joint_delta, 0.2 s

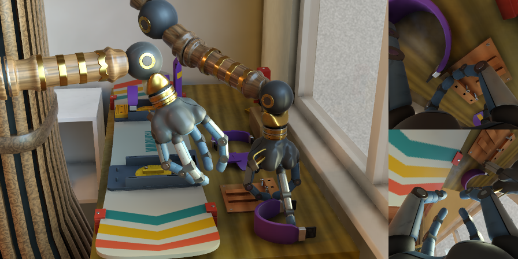R joints -27 -43 17 133 -3 -67 31, 375 -319 187, 46 -12 -88, 86 -21 47, 51, tips 0 -35 179, 35 0 179, 0 35 179, -35 0 179. L joints -33 29 -17 48 8 -76 52, 563 -185 27, 0 0 -100, -99 -11 0, 5, tips 0 12 163, 146 0 158, 0 -12 163, -146 0 157. Torso joints 576. Base. Camera 264 -1424 743, 7 92 -38, 100 -8 -1

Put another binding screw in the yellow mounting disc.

R500500500500500500500499t500500500i500500500m500500500r500500500 L500500500500500500500495t500495500i500500500m500505500r501500501 B500500500
